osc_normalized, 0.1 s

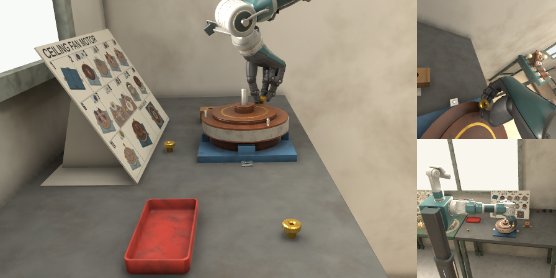R 382 -484 98, 0 0 -100, -70 -71 0, 16, tips 13 30 124, 24 61 125, 6 60 125, -10 43 56, -22 42 51. Base. Camera 457 462 332, 6 -94 -34, -100 -5 -4

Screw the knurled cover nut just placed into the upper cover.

[0.003, 0.007, -0.001, -0.011, -0.007, -0.125, 0.98, 0.000, 0.000, 0.000, 0.000, 0.000, 0.000, 0.000, 0.000, 0.000, 0.000, 0.000, 0.000, 0.000, 0.000, 0.000, 0.000, 0.000, 0.000]
